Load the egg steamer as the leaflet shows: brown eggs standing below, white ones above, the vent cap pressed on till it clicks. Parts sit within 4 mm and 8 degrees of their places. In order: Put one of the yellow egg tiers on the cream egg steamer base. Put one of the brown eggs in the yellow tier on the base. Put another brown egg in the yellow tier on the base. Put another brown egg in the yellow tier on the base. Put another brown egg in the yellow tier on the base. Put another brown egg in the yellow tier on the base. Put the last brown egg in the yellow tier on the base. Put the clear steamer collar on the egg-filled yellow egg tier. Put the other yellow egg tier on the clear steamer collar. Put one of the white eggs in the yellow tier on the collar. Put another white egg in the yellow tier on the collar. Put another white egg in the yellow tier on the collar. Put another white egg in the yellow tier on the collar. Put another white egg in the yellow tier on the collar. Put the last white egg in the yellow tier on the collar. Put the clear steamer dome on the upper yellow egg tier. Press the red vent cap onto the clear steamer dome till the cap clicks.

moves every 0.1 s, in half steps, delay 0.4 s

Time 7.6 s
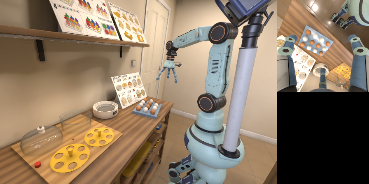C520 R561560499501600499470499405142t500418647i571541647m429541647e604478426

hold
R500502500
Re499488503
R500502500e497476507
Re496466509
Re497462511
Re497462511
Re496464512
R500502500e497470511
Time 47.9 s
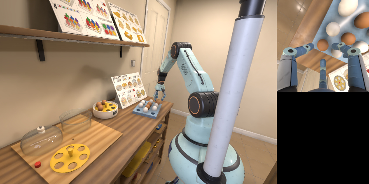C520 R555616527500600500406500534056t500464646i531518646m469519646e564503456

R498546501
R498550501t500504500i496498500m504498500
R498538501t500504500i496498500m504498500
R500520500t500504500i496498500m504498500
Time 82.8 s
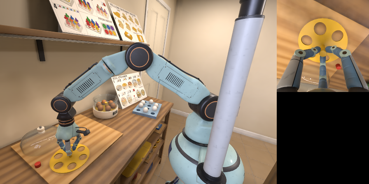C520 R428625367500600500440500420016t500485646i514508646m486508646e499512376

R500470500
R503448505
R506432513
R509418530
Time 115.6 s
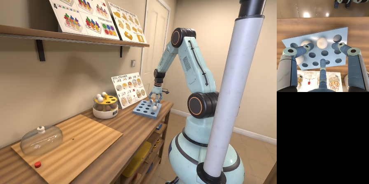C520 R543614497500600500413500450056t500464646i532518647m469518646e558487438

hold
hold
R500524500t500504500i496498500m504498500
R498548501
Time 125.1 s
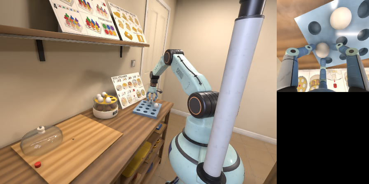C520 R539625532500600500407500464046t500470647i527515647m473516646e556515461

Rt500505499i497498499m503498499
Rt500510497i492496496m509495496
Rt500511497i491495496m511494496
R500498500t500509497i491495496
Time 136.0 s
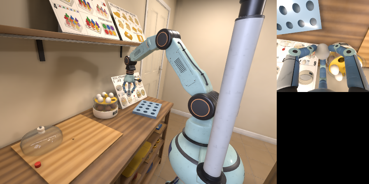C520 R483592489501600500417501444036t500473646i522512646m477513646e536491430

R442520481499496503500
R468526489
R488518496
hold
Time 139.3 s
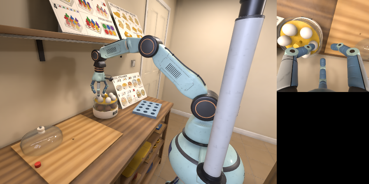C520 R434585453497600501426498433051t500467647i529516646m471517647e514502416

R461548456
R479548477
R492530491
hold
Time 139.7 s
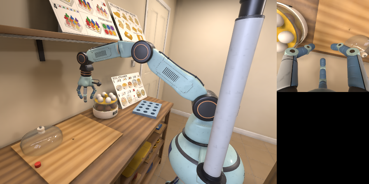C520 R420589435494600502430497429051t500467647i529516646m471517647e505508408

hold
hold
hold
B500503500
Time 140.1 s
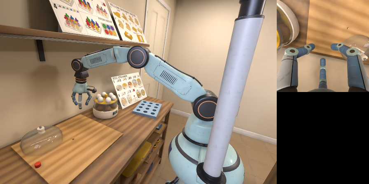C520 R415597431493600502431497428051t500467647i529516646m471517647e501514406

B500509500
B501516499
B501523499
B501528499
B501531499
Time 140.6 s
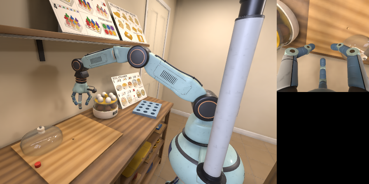C520 R415597430493600501431496428051t500467647i529516646m471517647e501514405

B501533499
B501533499
B501533499
B501530499
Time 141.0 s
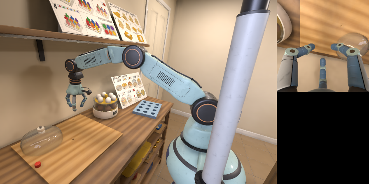C520 R410597421493600502431496428051t500467647i529516646m471517647e496514398

B501527499
B501523499
B501517499
B501510499
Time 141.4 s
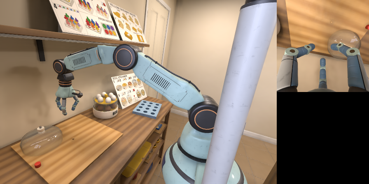C520 R402597409493600502430496428051t500467647i529516646m471517647e489514386

hold
hold
hold
hold
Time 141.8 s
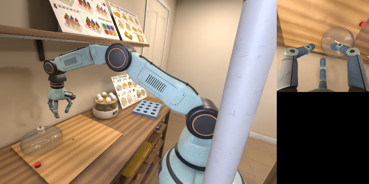C520 R398597402493600502430497428051t500467647i529516646m471517647e484514377

hold
R489500486500498500500
R476502472501496502500
R466504460501496502500
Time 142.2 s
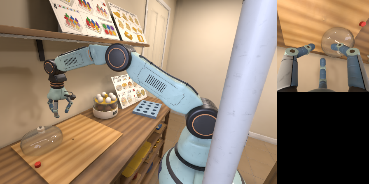C520 R398597402493600502430496429051t500467647i529516646m471517647e483514377

R459502452499496503500
R456508447499494503500
R459514452501494502500
R469520465501496502500
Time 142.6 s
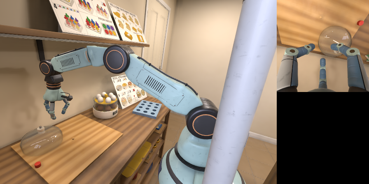C520 R394597398493600502432496427051t500467647i529516646m471517647e482515375

R481522481
R493514492
R499506498
hold
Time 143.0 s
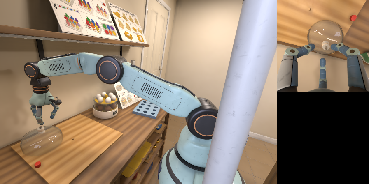C520 R385599388491600502434496425051t500467647i529516646m471517647e476524370

hold
hold
R491532501t500506500i496498501m505497500
R486560499
R487562501t500506500i496498500
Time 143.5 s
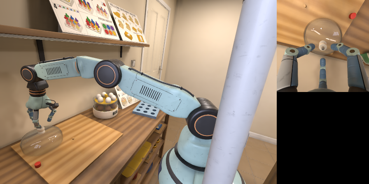C520 R384602386491600502435495424051t500467647i529516646m471517647e475528369

R491546501t500506500i495497500m505497500
R498526501t500505500i495497500m505497500
R500508500t500506500i495497500m505497500
Rt500506500i495497500m505497500
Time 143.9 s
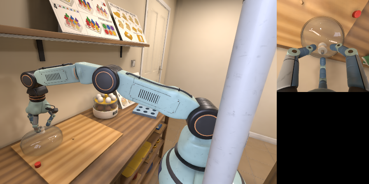C520 R382610386491600502435495424042t500472647i526515647m475514647e473534369

Rt500506500i495497500m505497500
Rt500500499i495497500m501500500
Ri495497499
Rt500505498i496497498m506496497
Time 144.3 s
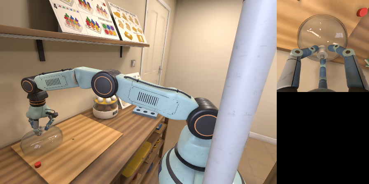C520 R382614386491600502435495424030t500478647i521512647m480511647e472538369

Rt500513495i489494494m514492493
Rt500519492i483491490m521488488
Rt500519491i481489488m522486487
Rt500518492i481489489
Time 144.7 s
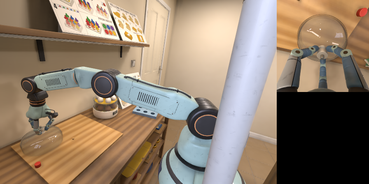C520 R382614386491600502435495424026t500478647i516509647m481511647e472538369

Rt500512495i487492493m515488492
R500498500
R500488500
R501472502
R510454513499502503500
R524442528500504504500
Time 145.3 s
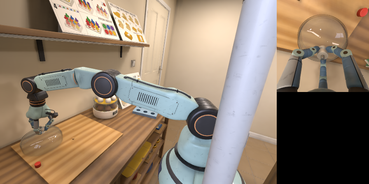C520 R382615386491600502435496424022t500481646i515509646m482511647e472538369

R541436545501510506500t500515494i486491492m517487490
R553436557503514510500t500516493i484490491m519486489
R559438562503514510500t500518492i482489489m521485487
R560442564505514509500
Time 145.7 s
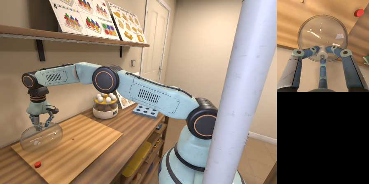C520 R383608388490599502434495425022t500481647i515509646m482511647e473533370

R561444566505514509500
R560446564503514510500m520485488
R561446566503514510500
R561446566503514510500
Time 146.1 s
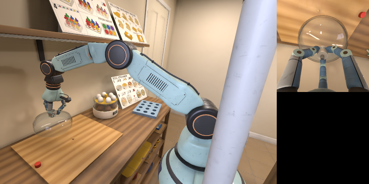C520 R394594400483598505428491432022t500481647i515509646m483510647e484511374

R560446569503514510500
R561450570505514509500
R561458573505514509500
R558464577502516508500
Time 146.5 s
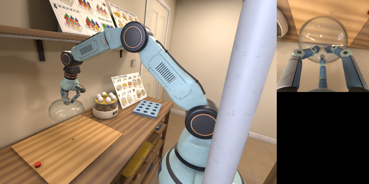C520 R407583415476597510422487439021t500481647i515509646m483510647e497495377

R557472582499516505500
R556480585499516503500
R554490589498518501500i483488490
R552496590497516502500
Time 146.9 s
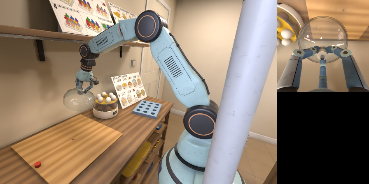C520 R420573431470594516417483448021t500481647i515509646m483510647e509486380

R551500588497516502500
R551502591497518502500
R546504584497516499500
R542504577497514499500
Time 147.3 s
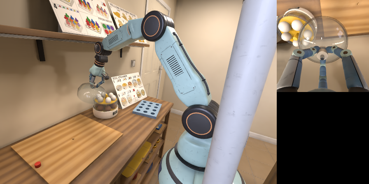C520 R432569450470594518411480459021t500481647i515509646m483510647e516484386

R532502560498512501500
R526500543499508503500
R514498522501504502500i484487490
hold
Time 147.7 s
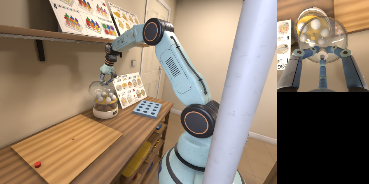C520 R443570469472594519407478470021t500481647i515509646m483510647e518488395

hold
hold
hold
R502510499496500493500
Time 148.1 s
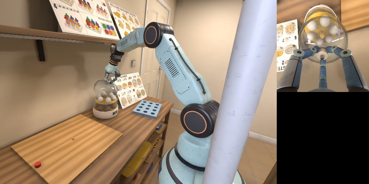C520 R447570477472594519406477475021t500481647i515509646m483510647e519490400

R502520496492500486500
R497524499492500486500
R495522503494500490500
R491520505494500490500
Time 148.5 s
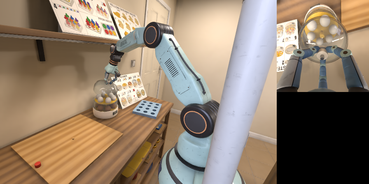C520 R447570477472594519406477476021t500481647i515509646m483510646e519490400

R490518506493500488500
R488520507492500486500
R488518507492500486500t499518491m519485488
R488514507493500485500
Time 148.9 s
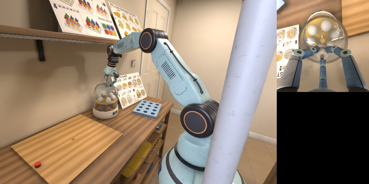C520 R447575477481597514404485477021t500481647i515509646m483510646e515496403

R488512507493500485500
R489512505493500488500
R493510504495500491500
R497506502497500495500
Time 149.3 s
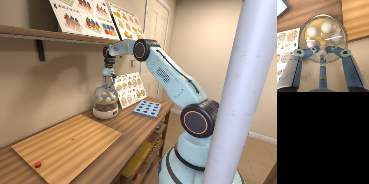C520 R444579478492599507403494477021t500481647i515508646m483510646e509506408

R498506501
R500508500
R500510500
R500508500
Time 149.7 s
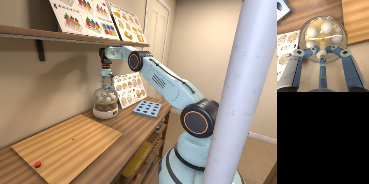C520 R443582479500600503403501477021t500481647i515508646m483510646e503519413

R500506500i485488491m518485488
hold
hold
hold
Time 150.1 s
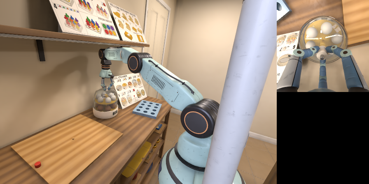C520 R442584479501600503403501477021t500481647i515509646m483510646e502522414

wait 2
R500506500t500510496i492493496m510492495
R501506502t500499500i499500500m501500500
Rt500498500i502501500m498501500
R501496502501500502500t500496500i503502500m497502500
R502486499507500512500t500492499i508504500m494503499
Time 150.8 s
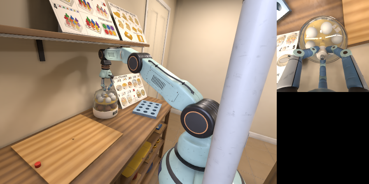C520 R442584479501600503403501477021t500481647i515509646m483510647e502522414

R502474496514500522500t500492499i509504500m493504499
R506462494516500530500t500496500i506503501m496502500
R506462491517500532500i502501500
R503466470514496522500
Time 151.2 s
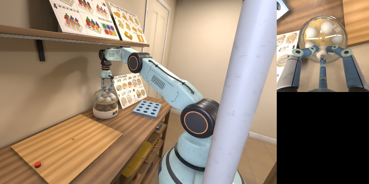C520 R442584479499600504403500477028t500477647i518511646m480512647e502521414

R500476442507492508500
R492492414498486492500m501500500
R485508399492484484500
R479518393490482480500
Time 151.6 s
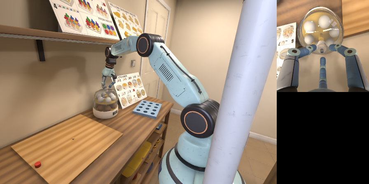C520 R443577478478596515405482476041t500472647i524514646m475514647e512500406

R476522395491482482500
R473526397495482489500
R470530397498480497500
R466532399500480500500
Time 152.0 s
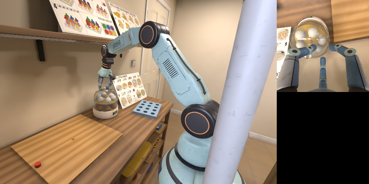C520 R441576458483598512407487466040t500472647i524514646m476514647e514491395

R465536400500480500500
R461536402498480501500
R460536400499480503500
R461538402499482503500
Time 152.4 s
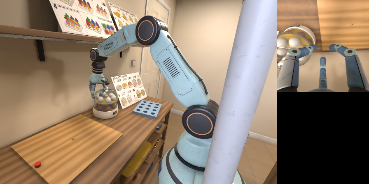C520 R435582436488599507412493453040t500472647i524514646m476514647e510488387

R462536403499482503500
R461538402498480501500
R461536402500480500500
R461538402501480502500
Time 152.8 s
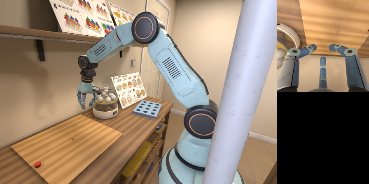C520 R427590414486599506420492441040t500472647i524514646m476514647e507487379

R461536402499482503500
R461538402499482503500
R461538402499480503500
R461540402499480503500
